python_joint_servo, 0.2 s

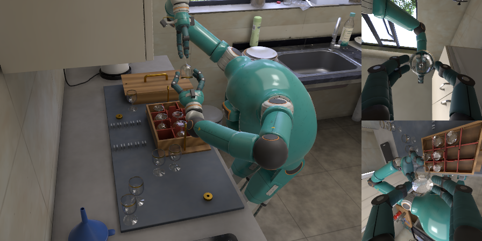R joints 141 64 -54 98 -47 90 -1, 361 -22 350, 2 53 -85, -7 -84 -53, 39, tips 0 -28 146, 12 27 147, -12 28 147. L joints 115 87 -93 134 62 46 -56, 364 25 282, -7 -92 39, 100 -8 0, 49, tips 0 34 146, 12 -33 146, -12 -32 147. Torso joints 399. Base. Camera 658 1084 828, -21 -80 -57, -97 24 2
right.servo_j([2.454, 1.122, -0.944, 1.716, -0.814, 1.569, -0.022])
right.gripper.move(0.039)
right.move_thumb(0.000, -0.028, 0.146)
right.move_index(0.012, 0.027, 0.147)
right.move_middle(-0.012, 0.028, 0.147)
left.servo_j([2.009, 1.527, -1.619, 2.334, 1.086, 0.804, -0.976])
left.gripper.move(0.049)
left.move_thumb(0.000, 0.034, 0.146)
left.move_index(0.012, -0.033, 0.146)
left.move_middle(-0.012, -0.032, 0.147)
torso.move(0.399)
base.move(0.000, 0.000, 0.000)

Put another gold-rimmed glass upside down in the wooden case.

right.gripper.move(0.024)
right.move_thumb(0.000, -0.024, 0.144)
right.move_index(0.012, 0.024, 0.146)
right.move_middle(-0.012, 0.024, 0.146)
left.servo_j([2.009, 1.528, -1.619, 2.334, 1.085, 0.803, -0.975])
left.gripper.move(0.054)
left.move_thumb(0.000, 0.036, 0.146)
left.move_index(0.012, -0.035, 0.146)
left.move_middle(-0.012, -0.035, 0.147)
